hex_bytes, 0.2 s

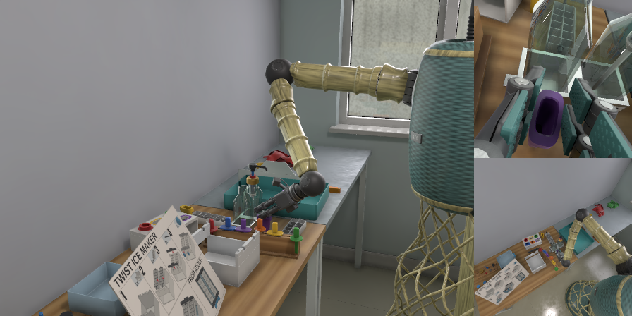R 89 642 1587, -69 58 43, 53 0 85, 29. Camera 1545, 0 27 96, 100 1 0

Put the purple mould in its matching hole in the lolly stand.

8A680478F800800800CB9
